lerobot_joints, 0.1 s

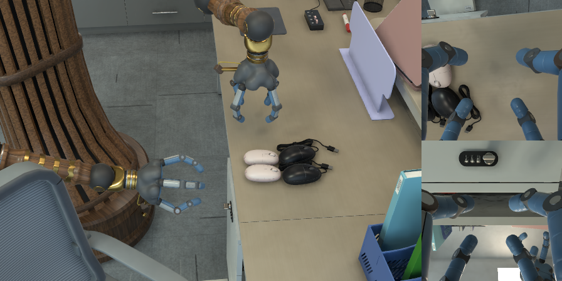R joints 58 42 -120 82 59 15 -62, 712 -13 704, 70 69 -19, -40 60 69, 72, tips 0 -46 179, 46 0 179, 0 46 179, -46 0 179. L joints 39 48 -64 90 45 -109 28, 729 236 852, 0 0 -100, -100 9 0, 96, tips 0 58 179, 57 0 179, 0 -57 179, -57 0 179. Torso joints 335. Camera 1442 -749 1818, -50 55 -67, 75 66 -2
{"right_j1.pos": 58.3, "right_j2.pos": 42.3, "right_j3.pos": -120.2, "right_j4.pos": 82.5, "right_j5.pos": 58.9, "right_j6.pos": 15.4, "right_j7.pos": -62.3, "right_grip.pos": 37, "right_thumb_x.pos": 0.0, "right_thumb_y.pos": -45.9, "right_thumb_z.pos": 178.8, "right_index_x.pos": 45.7, "right_index_y.pos": 0.0, "right_index_z.pos": 178.6, "right_middle_x.pos": 0.0, "right_middle_y.pos": 45.7, "right_middle_z.pos": 178.6, "right_ring_x.pos": -45.7, "right_ring_y.pos": 0.0, "right_ring_z.pos": 178.6, "left_j1.pos": 38.9, "left_j2.pos": 48.5, "left_j3.pos": -64.1, "left_j4.pos": 90.1, "left_j5.pos": 45.2, "left_j6.pos": -108.9, "left_j7.pos": 27.9, "left_grip.pos": 49, "left_thumb_x.pos": 0.0, "left_thumb_y.pos": 58.0, "left_thumb_z.pos": 178.8, "left_index_x.pos": 57.2, "left_index_y.pos": 0.0, "left_index_z.pos": 178.6, "left_middle_x.pos": 0.0, "left_middle_y.pos": -57.4, "left_middle_z.pos": 178.8, "left_ring_x.pos": -57.2, "left_ring_y.pos": 0.1, "left_ring_z.pos": 179.1, "t1.pos": 334.8}

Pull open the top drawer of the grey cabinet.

{"right_j1.pos": 59.2, "right_j2.pos": 42.2, "right_j3.pos": -119.7, "right_j4.pos": 83.9, "right_j5.pos": 59.1, "right_j6.pos": 14.0, "right_j7.pos": -63.1, "right_grip.pos": 37, "right_thumb_x.pos": 0.0, "right_thumb_y.pos": -45.8, "right_thumb_z.pos": 178.9, "right_index_x.pos": 45.3, "right_index_y.pos": 0.0, "right_index_z.pos": 179.4, "right_middle_x.pos": 0.0, "right_middle_y.pos": 45.4, "right_middle_z.pos": 179.4, "right_ring_x.pos": -45.4, "right_ring_y.pos": 0.0, "right_ring_z.pos": 179.4, "left_j1.pos": 38.4, "left_j2.pos": 49.8, "left_j3.pos": -62.7, "left_j4.pos": 91.1, "left_j5.pos": 46.7, "left_j6.pos": -111.2, "left_j7.pos": 28.7, "left_grip.pos": 49, "left_thumb_x.pos": 0.0, "left_thumb_y.pos": 57.3, "left_thumb_z.pos": 179.0, "left_index_x.pos": 57.5, "left_index_y.pos": 0.0, "left_index_z.pos": 178.7, "left_middle_x.pos": 0.0, "left_middle_y.pos": -57.4, "left_middle_z.pos": 178.9, "left_ring_x.pos": -57.3, "left_ring_y.pos": 0.0, "left_ring_z.pos": 178.8, "t1.pos": 310.4}
